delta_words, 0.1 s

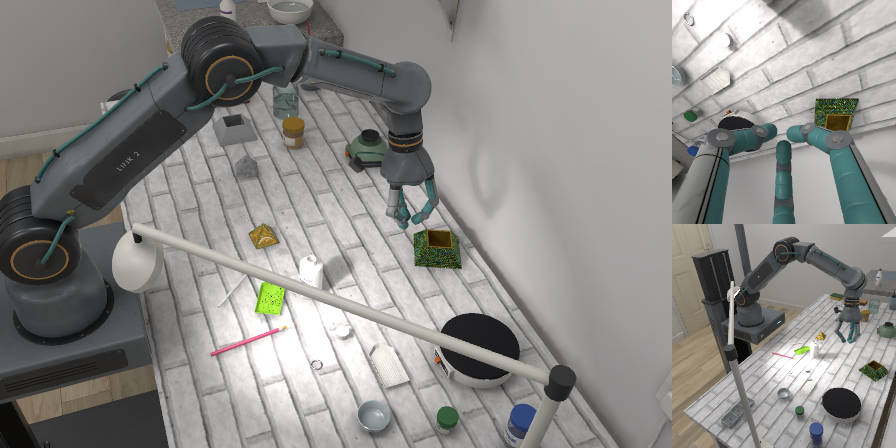R 168 826 907, 13 97 -18, 62 6 79, 11, tips 0 -18 144, 10 6 143, -10 6 143. Camera 1003, 3 68 73, 100 -4 0

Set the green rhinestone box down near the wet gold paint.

R right 33 down 22 away 29 cw 8 tipright 3 open 12t500496503i508504504m492505504
